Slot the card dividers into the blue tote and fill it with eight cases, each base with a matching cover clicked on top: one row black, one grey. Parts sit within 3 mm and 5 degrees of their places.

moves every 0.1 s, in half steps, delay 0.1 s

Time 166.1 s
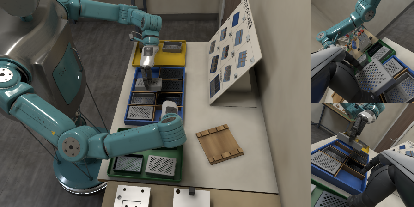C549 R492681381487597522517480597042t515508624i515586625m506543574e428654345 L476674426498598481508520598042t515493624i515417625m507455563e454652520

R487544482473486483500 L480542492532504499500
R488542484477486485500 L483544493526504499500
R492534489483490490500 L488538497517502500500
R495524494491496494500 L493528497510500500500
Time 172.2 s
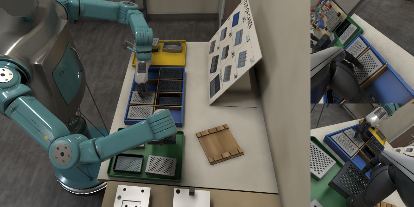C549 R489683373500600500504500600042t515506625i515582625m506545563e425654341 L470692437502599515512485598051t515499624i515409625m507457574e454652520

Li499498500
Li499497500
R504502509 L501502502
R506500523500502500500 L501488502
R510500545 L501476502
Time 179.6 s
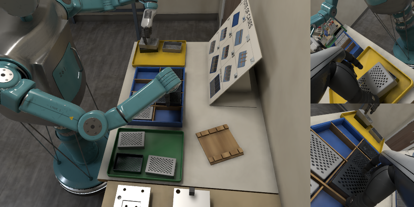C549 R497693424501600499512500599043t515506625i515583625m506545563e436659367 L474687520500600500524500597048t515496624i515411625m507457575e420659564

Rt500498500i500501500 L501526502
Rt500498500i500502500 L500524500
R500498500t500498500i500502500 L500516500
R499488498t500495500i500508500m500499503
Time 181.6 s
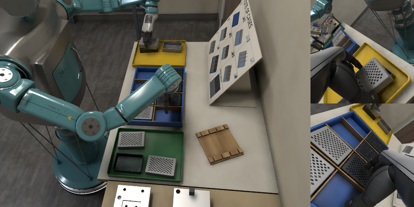C549 R495690413498599483512517598052t515501625i515593625m506543574e437655364 L475692520500600500524500597041t515492624i515415625m507457575e419661563

R504472499511506505500 Lt500496500i500505500
R506466498519510509500 Li500505500
R508462497525514514500 L500496500i500503500m500500499
R509460496529516516500 L500488497t500493500i500507500m500500497
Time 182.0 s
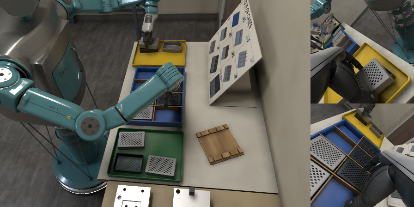C549 R496683413491599496518505598052t515501625i515593625m506543574e438653363 L474692520500600500524500597039t515491624i515418625m507457574e419661564

R509460496530516515500 L503474490496500501500t501490499i501510499
R508462494530516515500 L506460481488498501500m500500497
R508464494532516517500 L513448463480496502500t501489499i501511499m500500497
R508464497532516517500 L518444446472496503500m500500497
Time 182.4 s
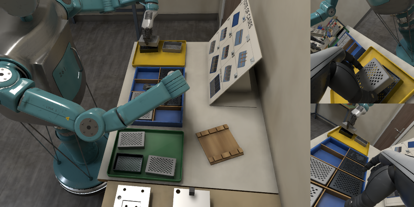C549 R497674413480596521530486594052t515501625i515593625m506543574e438652363 L476684515500600492522508597038t516490624i516419625m507457571e422660562

R508466497530516515500 L521450436468494503500m500500497
R506468495530516515500 L521456433464494504500m500500497
R506470495532518517500e493506487 L523462432462494502500
R508472497532518517500e492510489 L521464430462494502500m500500497
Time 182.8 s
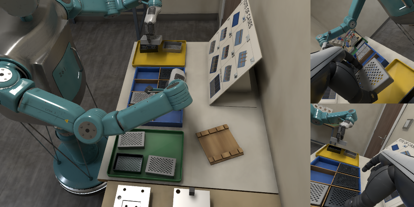C549 R499666414473585545544469585052t515501625i515593625m506543574e437653361 L481674500498594467518533593038t516490624i515419625m507456567e427664555

R508472497530516515500 L521466430462492502500
R508472497530516515500 L521468430462494502500m500500497
R505472496530516515500 L521468430464494501500
R505472496532516517500 L523466429464492501500
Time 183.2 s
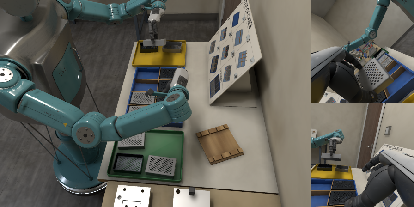C549 R500659414471569566558458570052t515501625i515593625m506543574e435657360 L485666484499582442513557581038t516490624i515419625m507456564e431670547

R506472498532516517500 L520466429462494502500m500499499
R506472498530516515500 L520468429462494502500
R506474498530518515500 L523468429462492502500
R506472498532518517500 L522468428464492504500
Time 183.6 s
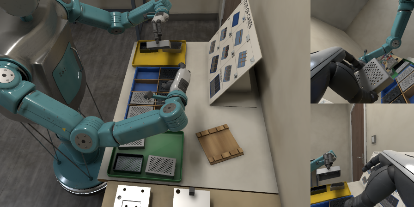C549 R502653414473548583571451551052t515501625i515593625m506543574e431663360 L490658468501563422508578563038t516490624i515419625m507456563e433676535

R504472499532516517500 L520468429462494502500
R504474499530516515500 L520468429464494501500
R503474500532516514500 L522468428464494501500e505520435
R503474500533516515500 L521468426462492502500e504516433
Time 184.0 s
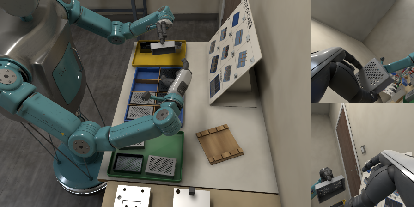C549 R503646414480525595582451530052t515501625i515593625m506543574e427670361 L495650452503540408505592540038t516490624i515419625m507455563e435681521

R504474499530516515500 L522470428462492502500e502510437
R503476500528514515500 L519468427464494504500e505502442
R503482500521512512500 L519470430465494503500e507500441
R501488502515508507500 L519474434467492502500e503498432
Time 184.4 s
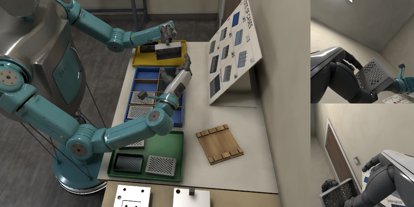C549 R504640414488504599589456512052t515501625i515593625m506543574e422677363 L500642436507513401501599514038t516490624i515419625m507455563e436681508

R500492500 L514480448474494501500e500498438
R500498500503500500500 L508484467484496502500e500496456
L504492485
L502498496
